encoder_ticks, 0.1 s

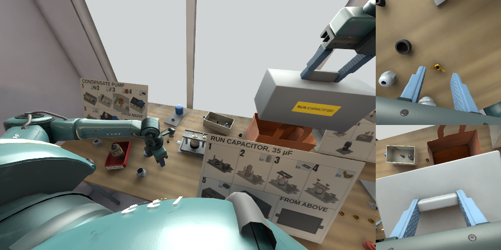R joints 123 37 -94 89 -76 93 45, 511 -169 1293, 30 4 -95, 12 -99 0, 59. L joints 52 64 -78 122 -116 79 21, 345 257 899, 0 -1 -100, -61 -80 0, 42. Torso joints 486. Base. Head 21 44. Camera 106 29 1418, 67 26 -69, 36 -93 0
3449,2470,973,3058,1182,3112,2563,59,2641,2775,1160,3432,731,2949,2287,42,486,0,0,2048,2286,2549

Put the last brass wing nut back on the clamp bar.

3450,2470,973,3058,1182,3112,2563,50,2636,2776,1158,3431,726,2945,2298,42,486,0,0,2048,2286,2549
